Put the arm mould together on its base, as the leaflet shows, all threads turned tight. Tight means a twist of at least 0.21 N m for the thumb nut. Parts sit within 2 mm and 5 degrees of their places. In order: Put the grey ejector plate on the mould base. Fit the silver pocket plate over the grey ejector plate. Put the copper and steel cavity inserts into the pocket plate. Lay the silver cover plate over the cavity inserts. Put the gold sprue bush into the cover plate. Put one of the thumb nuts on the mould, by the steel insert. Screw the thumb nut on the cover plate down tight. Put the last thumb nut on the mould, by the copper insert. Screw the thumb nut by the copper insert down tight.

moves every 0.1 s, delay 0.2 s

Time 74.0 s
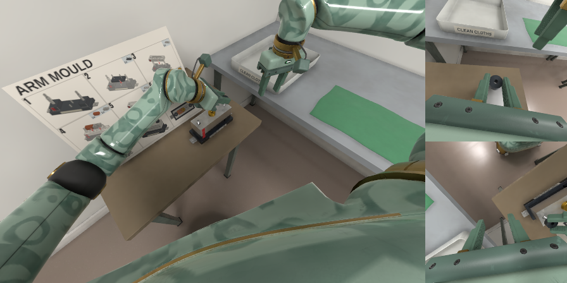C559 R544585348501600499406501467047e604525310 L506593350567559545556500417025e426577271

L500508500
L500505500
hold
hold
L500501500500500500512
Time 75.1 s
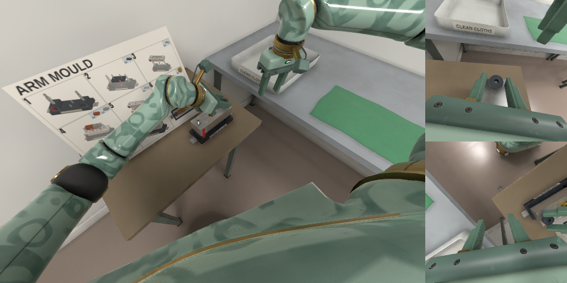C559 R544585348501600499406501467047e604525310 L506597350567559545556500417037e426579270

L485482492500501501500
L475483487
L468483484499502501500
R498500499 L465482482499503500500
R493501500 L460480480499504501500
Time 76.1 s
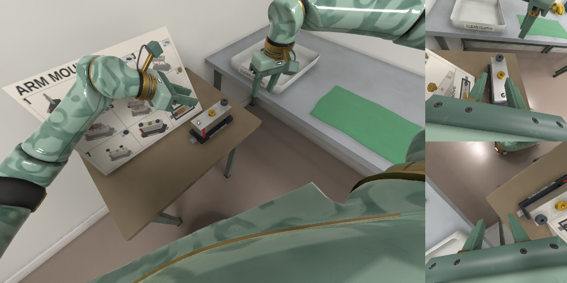C559 R537586349501600500406501466047e600525313 L476579336568561540550501413037e400572263

R466502501501499500497 L451478476499505502500e467484476
R466502501501499501496 L450479476499505502500
R469503500 L450479476499506502500
R474505500500499500500 L450479476500506502500
R479506500 L450479477500506501500
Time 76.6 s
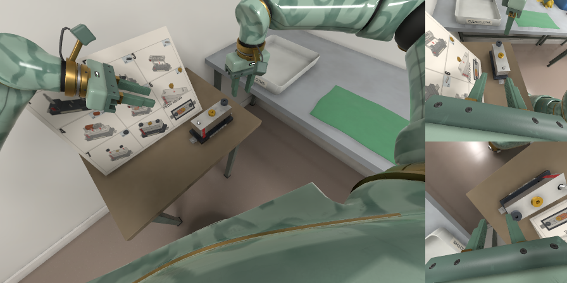C559 R520587350501600500407501464039e586525321 L451567323570564534543501410037e383565250

R482506500 L450481477500506501500
R487508500 L449482477500506502500
R491509500 L448482477501505502500
R494509500 L448483477501505502500
R496509500 L447484478501506502500
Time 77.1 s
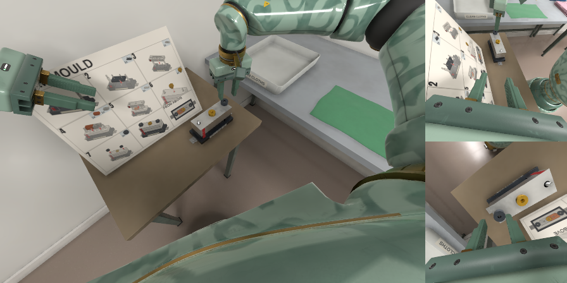C559 R510591350502600500407502464039e577526325 L425557311571565527533503406037e370555236

R499509500 L447486479502506502500
R500509500 L446487480502505502500
R500508499 L445489481503504502500
R500507499 L445493483505503501500
R501507499 L444499487506501501500
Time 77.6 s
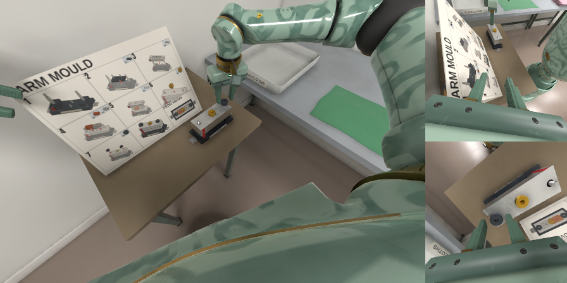C559 R509596351501600501407502464039e575529326 L398550300571567523525507403037e364545224

R501507500 L445505492507498500500
R500504500 L453513501508494498500
L463522511509490497500
L475532522508485495500
L487538531506482494500
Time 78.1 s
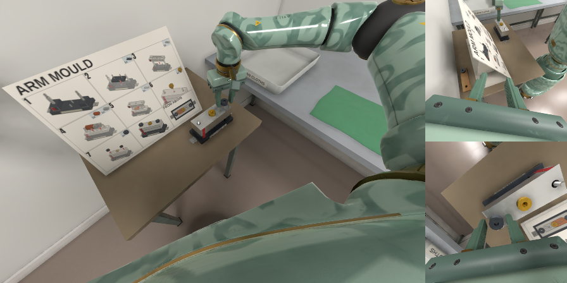C559 R509599351501600501407502464039e574531326 L372552297571562534529519406037e363541217

L498542538503480494500
L507541541501480494500
L513540542499482494500
L516539542497483495500
L518538542496484496500
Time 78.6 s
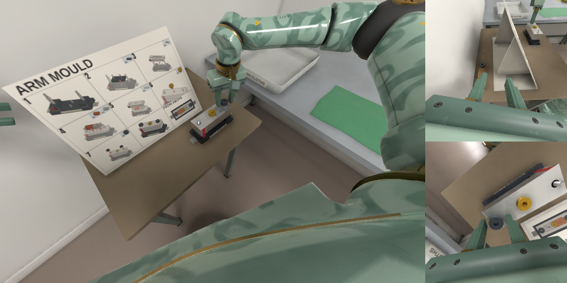C559 R509599351501600501407502464039e574531326 L368572314562552558558520421037e365552217

L521537542496485496500e515526523
L522535542495487496500
L523533542495488496500
L523531541495489497500
L522529539495490498500
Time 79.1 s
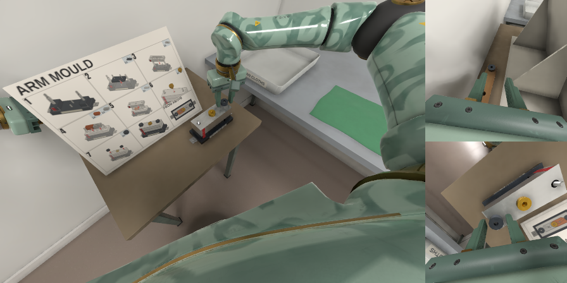C559 R509599351502600501407502464039e574531326 L378592336550553568577509436037e371565229

L519524533495493498500
L516518526497495499500
L512513519498496499500
L509509514498497500500
L505505508
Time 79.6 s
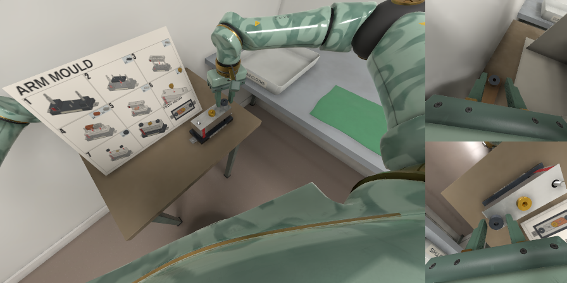C559 R509599351502600501407502464039e574531326 L387605353544557570584501446037e381570244

hold
hold
hold
R501500499500499500461
hold
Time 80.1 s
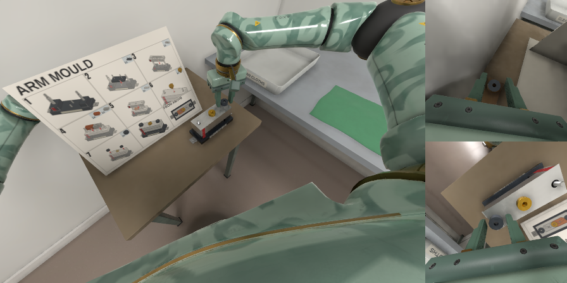C559 R509599351502600501407502464039e574531326 L389607356543558570585500448037e384570248

hold
hold
R501500499500512500500
R501501499500533500500
R501501499500549500500
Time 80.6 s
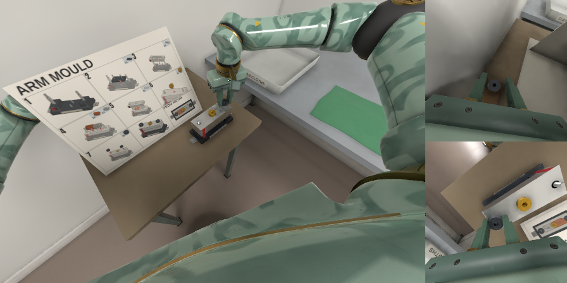C559 R509599351501600501407502464026e574531326 L389607356543558570585500448037e384570248

R501501499500555500500
R501501499500555500500
R500501499500555500500
R500501499500555500500
R500501499500555501500
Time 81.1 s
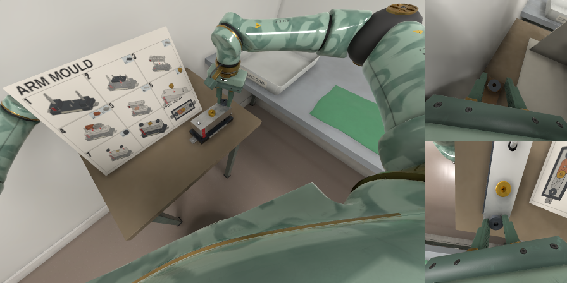C559 R509599350502600501413501549026e575534326 L389607356543558570585500448037e384570248

R500501499500556501500
R500501499500556500500
R500501499500556500500
R500501499500555500500e500515499
R500501499500555500500
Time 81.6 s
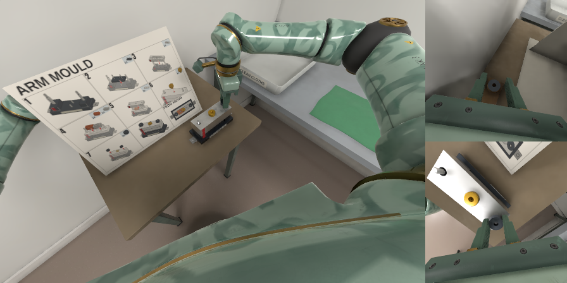C559 R509599350502600500493500600026e575539326 L389607356543558570585500448037e384570248

R500501499500556500500
R500501500500556500500
R500501500500556501500
R500501500500555500500
R500501500500556500500
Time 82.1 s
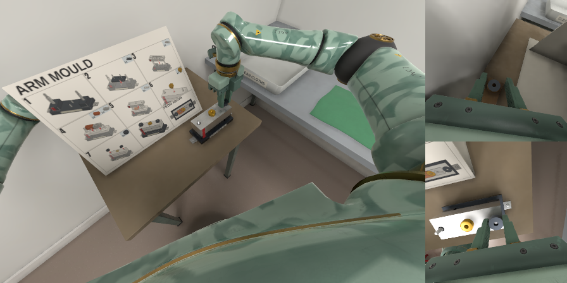C559 R509599350502600499579499561026e575545325 L389606356543558570585500448037e384570248

R500501500500555500500
R500501500500555500500
R500501500500556500500
R500501500500556500500e499509498
R500501500500556500500e500504499
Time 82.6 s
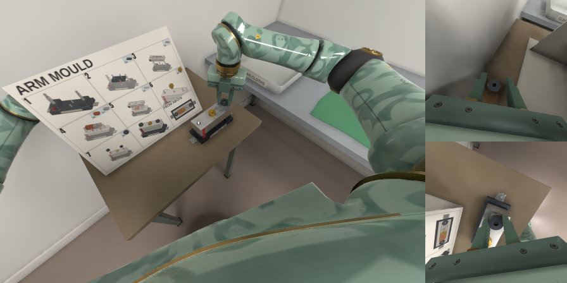C559 R509599350502600499595498467026e575551324 L389606356543558570585500448037e384570248

R500501500500555500500e500502499
R500501500500555500500e500502499
R500502499500555500500e500500500
R500502499500555500500e500501500
R500502499500556500500e500503499
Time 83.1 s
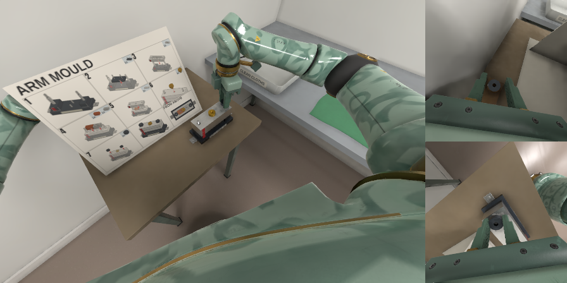C559 R509600350502600499525499403026e574553324 L389607356543558570585500448037e384570248

R501502499500556500500
R501501499500556500500
R500501499500544500500
R500501499499523500500
hold
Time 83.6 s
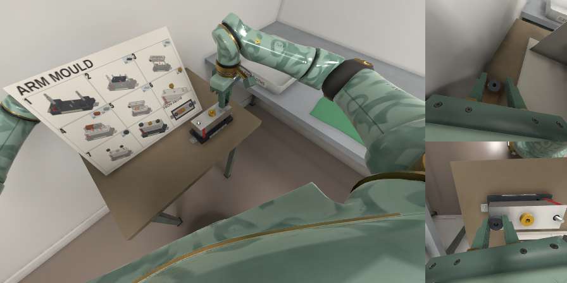C559 R509600350502600500433501426025e574555323 L389607356543558570585500448037e384570248

hold
R500501500500477500510
R500500500500454500500
R500500500500443500500
R500500500500443500500
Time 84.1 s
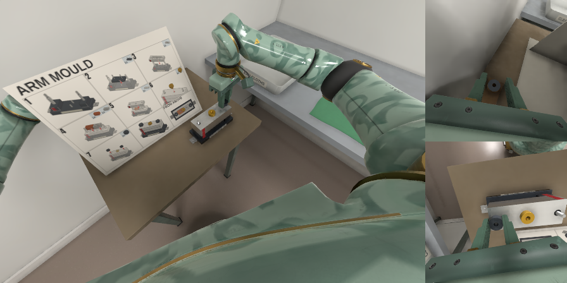C559 R509600350502600500441501420025e573556323 L389607356543558570585500448037e384570248

R500499500500444500500
R500498499500443500500
R500499499500442500500
R500500499500442500500
R500499500500443500500
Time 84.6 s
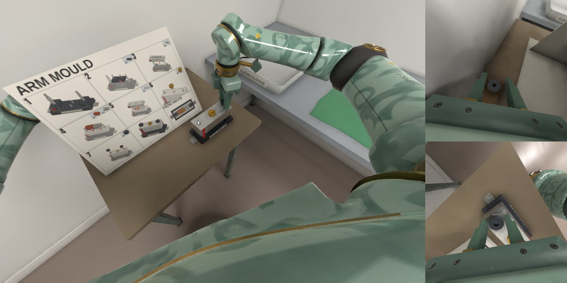C559 R509600350502600500538499408035e575549325 L389607356543558570585500448037e384570248

R500499499500444500500
R501499499500443500500
R501499499500443500500
R500499500500442500500
R500500499500443500500
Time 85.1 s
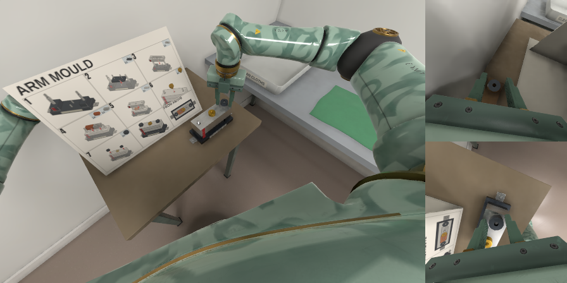C559 R509600350502600500599498485035e575542325 L389607356543558570585500448037e384570248

R500500499500443500500
R501499500500443501500
R501499500500443501500
R501499499500443500500
R500499499501442500500
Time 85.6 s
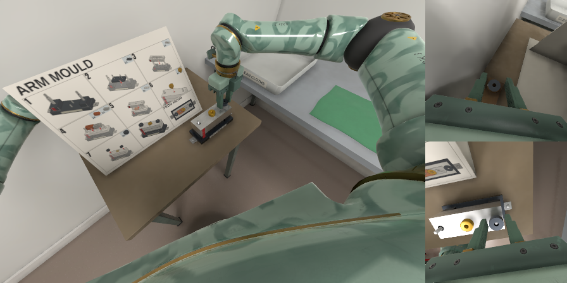C559 R509600350502600500564499577035e575537326 L389607356543558570585500448037e384570248

R500499500500443500500
R501500500500443500500
R500499500500443500500
R500500499500443500500
R500499500500442500500
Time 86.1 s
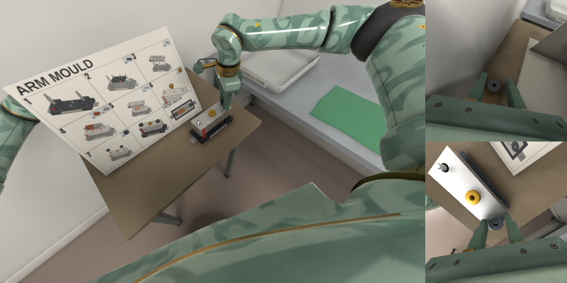C559 R509600350502600501467500595035e574532326 L389607356543558570585500448037e384570248

R500499500500443500500
R500499500500443500500
R500500499500444500500
R500499499500447500500
R500499499501466500500
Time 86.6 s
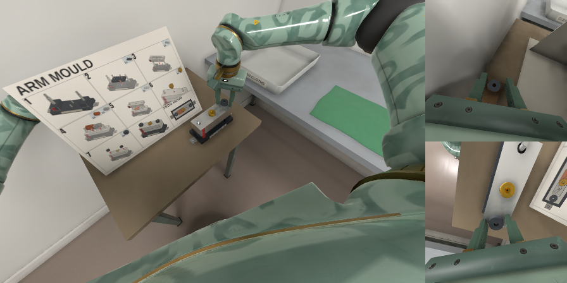C559 R509599351501600501402501520035e574528326 L389607356543558570585500448037e384570248

R500499500501486500500
R501500500500498500500
hold
R500500499500504500485
R500499499500523500500
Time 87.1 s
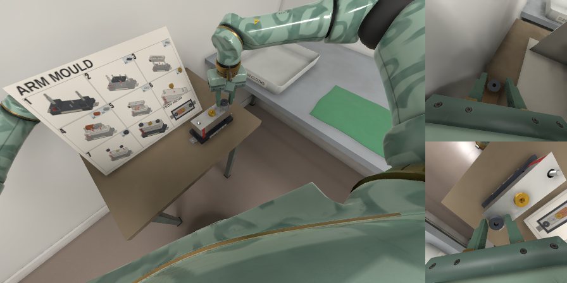C559 R509599351501600501402501479035e573526326 L389607356543558570585500448037e384570248

R500499499500544500500
R501499500500555500500
R501500500500557500500
R501500499500557500500
R501500499500557500500
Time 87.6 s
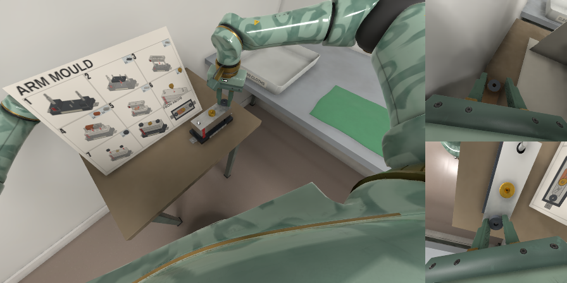C559 R509599351502600501409501540025e574528326 L389607356543558570585500448037e384570248

R500500499500558500494
R500500499500557500500
R500500499500557501500
R500500499500557501500
R500500499500557500500
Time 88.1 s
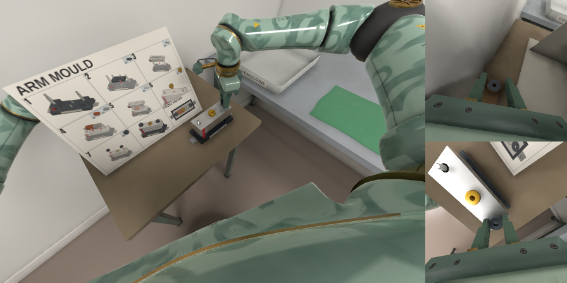C559 R509599350502600500487500599025e574532326 L389607356543558570585500448037e384570248

R500500499500558500500
R500500499500557500500
R500500499500557500500
R500500499500558500500
R500500499500557500500
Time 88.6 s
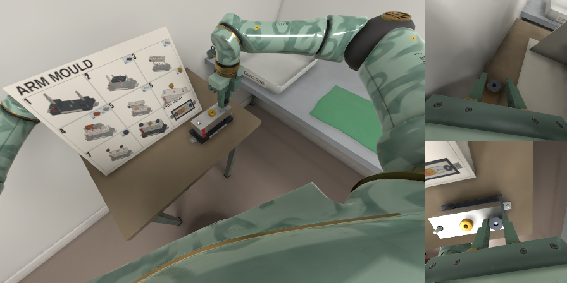C559 R509600350502600500578498562025e575537326 L389607356543558570585500448037e384570248

R500500500500558500500
R500500500500557500500
R500500500500557500500
R500500500500557500500
R500500500500558500500
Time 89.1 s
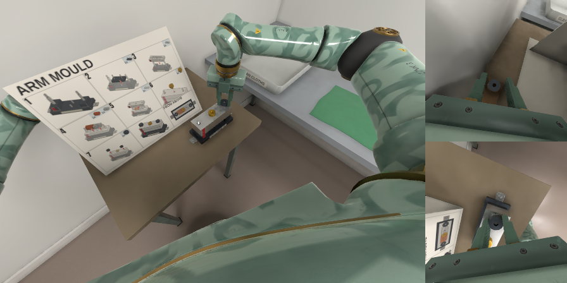C559 R509600350502600499594498465025e575542326 L389607356543558570585500448037e384570248

R500500500500557500500
R500500500500557500500
R500500500500557500500
R500500500500557500500
R501500500500557500500
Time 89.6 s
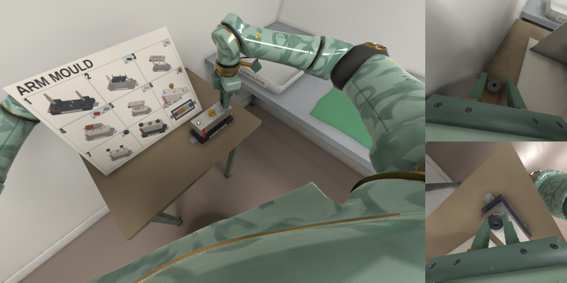C559 R509600350502600499518499402025e575548325 L389607356543558570585500448037e384570248

R501500500500558500500
R501500500500553500500
R501500500500534500500
R501500500500513500500
hold
